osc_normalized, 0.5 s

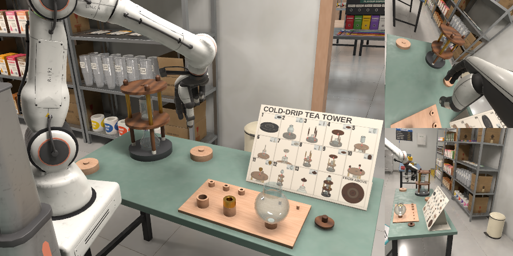R 461 -251 281, 2 1 -100, 88 48 2, 56, tips 21 28 177, 34 105 178, 9 105 178, -14 57 94, -30 56 84. Camera -640 -561 731, 89 24 -39, 23 -97 -5

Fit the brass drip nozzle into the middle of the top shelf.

[-0.402, -0.453, -0.475, 0.002, -0.004, -0.077, 0.18, 0.000, 0.000, 0.000, 0.000, 0.000, 0.000, 0.000, 0.000, 0.000, 0.000, 0.000, 0.000, 0.000, 0.000, 0.000]
